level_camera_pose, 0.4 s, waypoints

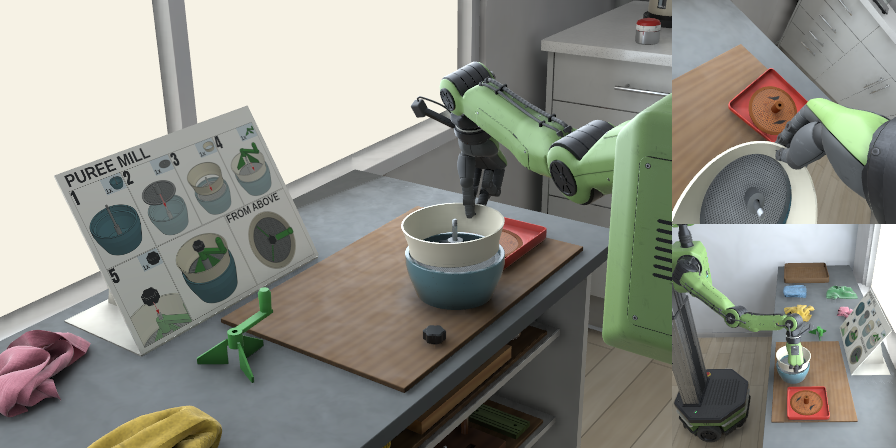R 198 637 1508, -14 95 -28, 51 31 80, 0, tips 15 39 124, 23 49 125, 7 50 124, -10 43 56. Base. Camera 764, -2 40 92, 100 5 0
R549659627486595472551531580000t500500500i500500500m500500500r500500500 B500500500

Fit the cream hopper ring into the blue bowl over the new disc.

R549664627486595472551531580000t505532482i496486493m497485491
